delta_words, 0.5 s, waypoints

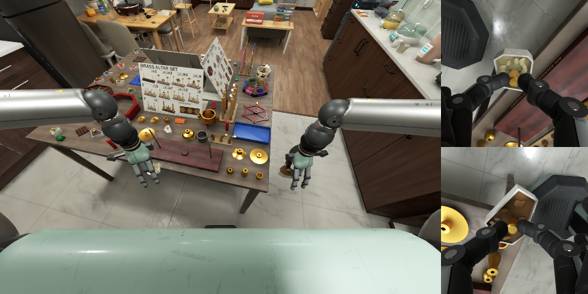R 303 584 278, 1 100 -3, 16 -3 -99, 8, tips 0 -16 144, 23 77 145, 0 10 147, -23 77 145. L -298 557 285, 1 100 -2, -31 3 95, 8, tips 0 13 145, 23 -81 144, 0 -13 146, -23 -81 144. Base. Head 0 56. Camera 726, 0 83 56, 100 0 0

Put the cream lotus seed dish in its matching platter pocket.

R right 0 close 8t500510496i500500500m500484493r500500500 L right 0 close 8t500489495i500499500m500519491r500499500 B521663420 E501499
